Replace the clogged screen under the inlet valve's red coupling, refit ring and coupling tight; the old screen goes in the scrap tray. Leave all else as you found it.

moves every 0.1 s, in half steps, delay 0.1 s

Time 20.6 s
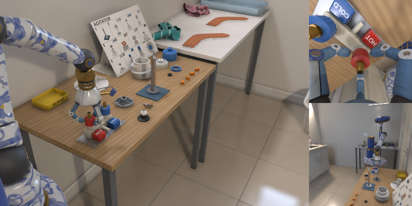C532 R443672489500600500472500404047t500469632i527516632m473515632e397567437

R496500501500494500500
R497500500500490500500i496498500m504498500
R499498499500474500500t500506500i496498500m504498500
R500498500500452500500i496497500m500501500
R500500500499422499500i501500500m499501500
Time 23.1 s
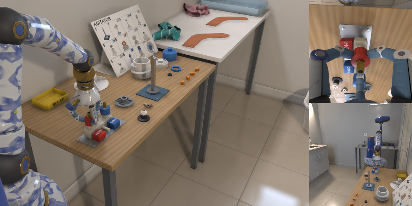C532 R442672489500600500424500564033t500476632i521511632m478512632e415562428

R501498501499386499500
R501498501499386499500
R501498501501386499500
R500498500500384500500
R500500500500384500500
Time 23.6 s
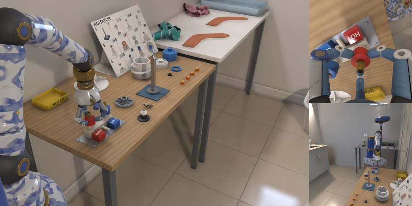C532 R442672489500600500403500477033t500476632i521512632m478512632e418562427

R500500500499386499500
R500498500501394499500
R500500500500430500500
hold
R500500500500496500500
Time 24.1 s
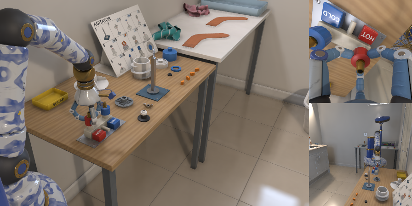C532 R442672489500600500451500413033t500476632i521512632m478512632e420562426

hold
Rt500509496i487494493m514494493
R500500500500502500500t500503499i495498498m505498498
R500500500500504500500t500499500i500500501m500500501
R500500500500506500500t500498500i501501500m499501500
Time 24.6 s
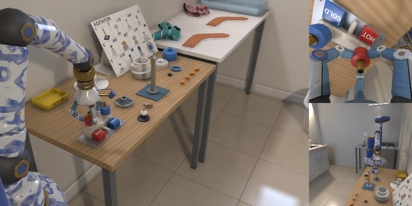C532 R442672489500600500450500413034t500475632i522512632m477512632e419562426

R500500500500508500500t500498500i501501500m499501500
R500500500500526500500t500498499i502501499m498501499
R499500501500550500500t500495500i504503500m496502500
R499500501500578500500i504503500m495503500
R500500500501600501500m497502501
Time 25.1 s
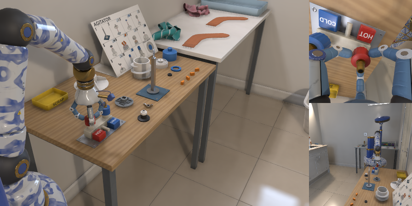C532 R442672489500600500423500436044t500470632i526514632m473515632e419562427

R500500500501612501500m499501500
R500498500501616501500
R500498500500616500500
R500500500500614500500
R500500500500614503500
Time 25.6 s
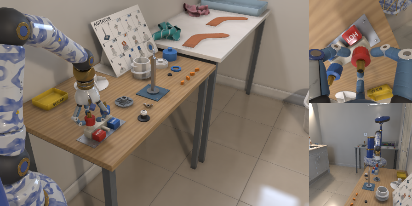C532 R442672489500600500405500532047t500469632i527515632m472516632e416562427

R500500500500614503500
R500500500501614501500e483502506
R500500500500616500500
R500498500500616500500
R501498501501614501500
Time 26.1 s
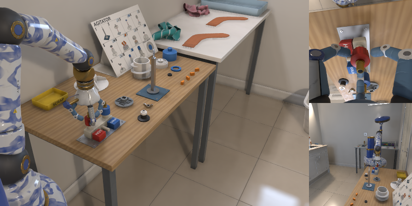C532 R442672489500600500491500600047t500469632i527515632m472516632e413562429

R500500500501614501500
R500500500501614501500
R500500500501614501500
R500500500500614503500
R500500500500616503500
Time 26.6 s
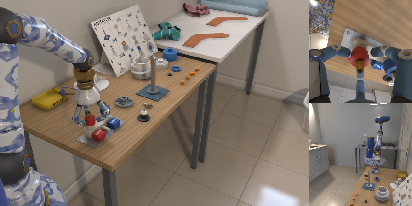C532 R442672489500600500574500567047t500469632i527515632m472516632e410563430

R500500500500616500500
R500500500500614500500
R500500500500614500500
R500498500501614501500
R500498500501614501500
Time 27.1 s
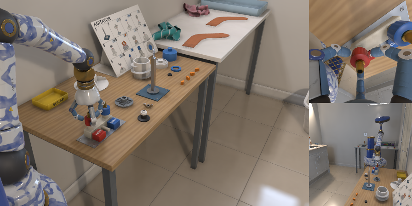C532 R442672489500600500592500460047t500469632i527515632m472516632e407563432

R500500500501614501500
R500500500499614501500e473508516
R500500500499616501500
R500500500500614500500
R500500500501614501500
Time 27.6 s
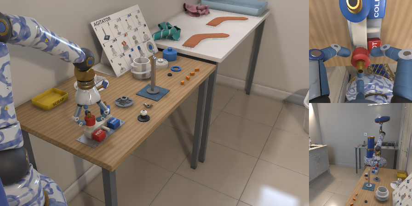C532 R443672489500600500523500403047t500469632i527515632m472516632e401565435

R500500500501608501500
R500500500500568500500
R500500500499526499500
hold
hold
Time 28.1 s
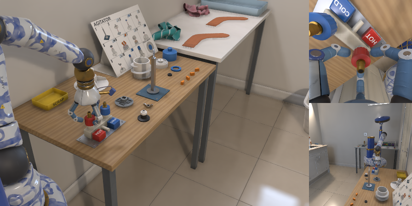C532 R443672489500600500471500404047t500469632i527515632m472516632e397567437

R500500500500496500500t500502500i498499500m502499500
Rt500504500i496498500m504498500
R500500500500496500500m504498500
R500500500500492500500t500504500i496498500m504498500
R500498500500472500500t500505500i496498500m504498500
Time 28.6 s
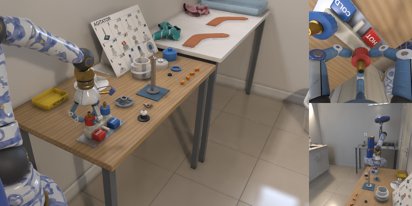C532 R443672489500600500475500403039t500473632i524514632m476514632e397567437

R500498500500450500500i496498500m504498500
R500500500500422500500t500503500i501500500m500501500
R501500499500400500500t500500499i496497498m504498498
R501500499500388500500t500505496i490493493m511494493
R501500499501386499500t500510494i483490489m518491489
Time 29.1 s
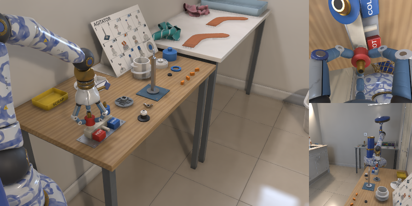C532 R443672489500600500546500411034t500475632i522512632m477512632e402565434

R500498500501384499500t500512493i483490489m519491488
R500498500500384497500t500511494i484491490
R500498500499386499500m518492489
R501498501499386499500
R503498500500384500500
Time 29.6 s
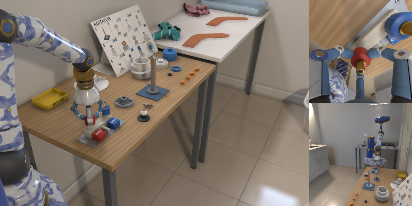C532 R442672489500600500600500495033t500476631i521512632m478511632e408563431

R503498500500386500500
R501498501500386497500
R501498501500384497500
R501498501500384500500
R501498501500386500500
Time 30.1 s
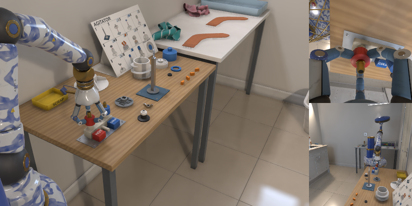C532 R442672489499600500546500589033t500476631i521511632m478511632e411563429

R501498501501386499500
R501498501500386497500
R501498501500386497500
R501498501499384499500
R501498501499386499500
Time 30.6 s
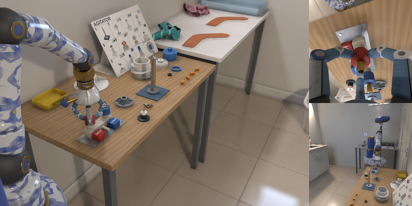C532 R442672489500600500456500590033t500476631i522511632m478511632e414562428

R501500501500386500500
R501500501501386499500
R500500503501384499500
R499500501500384497500i483493490
R499500501500386497500
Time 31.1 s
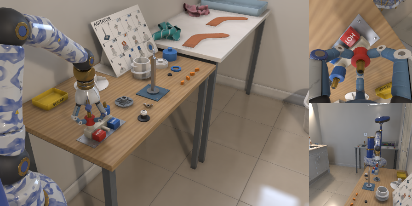C532 R442672489500600500400500497033t500476631i522511632m478511632e417562427

R499500501499386499500
R500500500500386500500
R500500500500386500500
R500500500501392499500
R499500501501430499500
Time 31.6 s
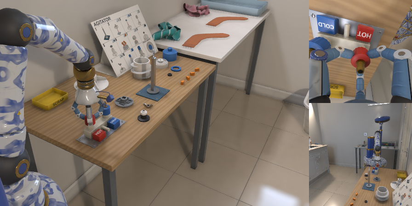C532 R442672489500600500441500419033t500476631i521512632m478511632e419562426

R500500500500472500500
hold
hold
R500500500500504500500t500509496i487494493m514494493
Rt500503499i495498498m505498498
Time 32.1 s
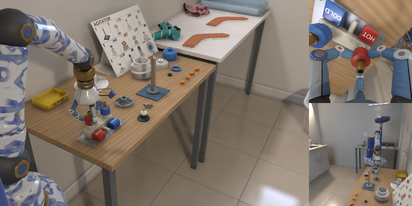C532 R442672489499600500451500413033t500476631i521512632m478512632e419562426

R500500500500506500500t500499500i500501500m499500500
R500500500501510499500t500498500i501501500
R500500500500526500500t500498500i501501500m499501500
R499500499500548500500t500498500i502501500m498501500
R500500500501578501500t500495501i504503500m496502500
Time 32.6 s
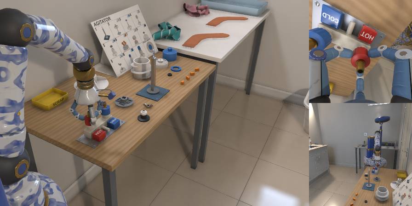C532 R442672489500600500429500429038t500473632i524513632m476513633e419562426

R500500500501602501500t500494501i504503500m496503500
R500500500501612501500t500496500
R500500500499614501500i501501500m499501500
R500498500499616501500
R501498501501616501500
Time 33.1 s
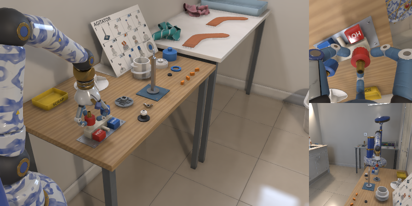C532 R442672489500600500401500512047t500468632i527516632m472515633e417562427

R500500500501614501500
R500500500501614501500t500500501
R500500500499614501500
R500500500499616501500
R500500500501614501500e485502507
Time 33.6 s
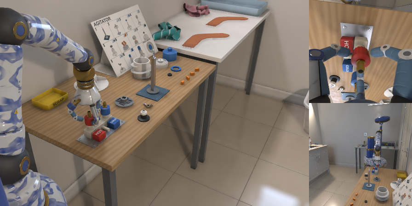C532 R442672489500600500460500592047t500468633i527516632m472515633e415562428

R500500500501614501500
R500498500501614501500
R501498501500616503500
R500500500500616503500
R500500500500614500500
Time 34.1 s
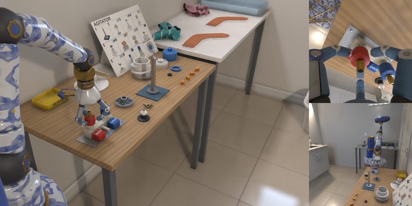C532 R443672489499600500559500581047t500468633i527516632m472515633e411563430

R500500500500614500500
R500500500501614501500
R500500500501614501500
R500500500499614501500
R500500500499616501500
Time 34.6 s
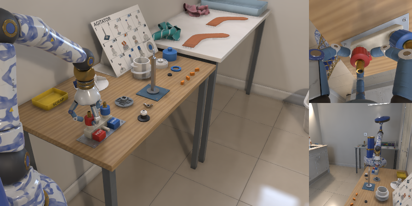C532 R443672489500600500600500491047t500468633i527516632m472515633e408563431

R500500500501616501500
R500498500501614501500
R500500500500614500500e475506512
R500500500500614500500
R500500500500614500500
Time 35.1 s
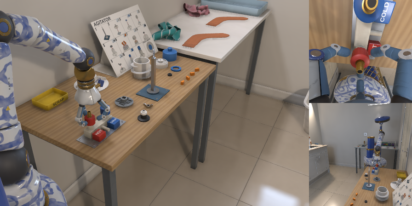C532 R443672489500600500542500409047t500468633i527516632m472515633e403564434

R500500500500614503500
R499500501501606501500
R500498500500568500500
R500498500500526500500
hold
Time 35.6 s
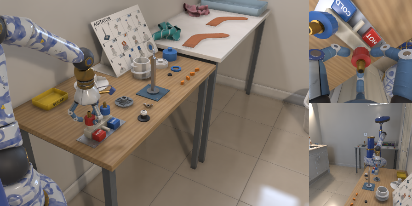C532 R443671489500600500472500404047t500468633i527516632m472515633e398566436

R500500500500500500500
hold
Rt500502500i498499500m503499500
R500500500500498500500t500504500i496498500m505498500
R500500500500496500500
R500500500500494500500i496498500m504498500
R500500500500490500500t500506500i496498500m504497500
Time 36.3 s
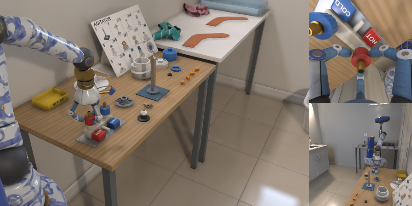C532 R443672489500600500473500404039t500472633i524514632m476514633e398566436

R500500500500474500500i499499500m500500499
R500500500500452500500i501500500m500501500
R501500499499422499500t500500498i497498498m504499498
R500500497499398499500t500504496i490494494m512494494
R500498500499388499500t500509494i484491491m518491490
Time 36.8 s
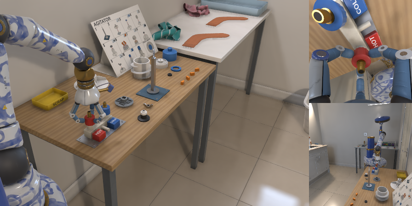C532 R443672489500600500517500402035t500475633i523513632m476513633e402565434

R500498500500386500500t500512493i483490489m519490488
R500498500500386500500
R501498499500384500500i484491490
R503498500500386500500
R503496500500386500500
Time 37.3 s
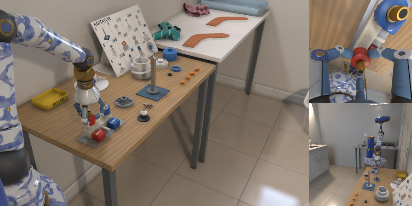C532 R442672489500600500594500465033t500476632i521511631m478511632e407563432

R501496501501386499500
R501498501501386499500
R501498501499384499500
R501498501499384499500
R501498501499386499500
